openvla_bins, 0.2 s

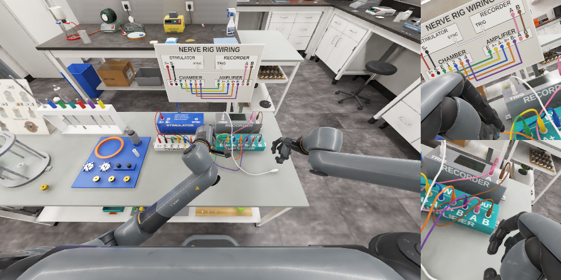R 277 72 622, -28 72 64, 17 -62 76, 8, tips 17 29 108, 26 64 109, 6 43 75, -13 40 66. L 11 -7 638, 26 22 94, 13 96 -26, 0, tips 14 -40 122, 23 -46 123, 6 -61 124, -14 -43 56. Base. Head 0 52. Camera 661, 0 -62 -79

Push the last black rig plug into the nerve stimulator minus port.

146 130 133 142 146 112 22 128 128 128 128 128 128 128 128 128 128 128 128 99 107 141 117 116 132 0 129 125 126 128 130 127 128 129 127 128 128 128 128 128 128 128 128
